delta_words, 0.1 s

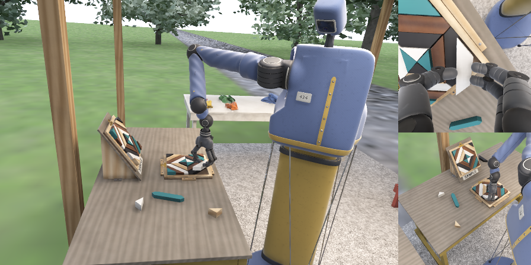R 66 746 1463, -1 100 0, 80 1 -61, 25, tips 0 -26 159, 15 22 160, -15 22 161. Base. Camera 1659, 2 35 94, 100 -6 0

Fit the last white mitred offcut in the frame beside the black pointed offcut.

R right 3 down 8 away 2 ccw 1 tipright 1 close 15t500509495i500493497m500492496
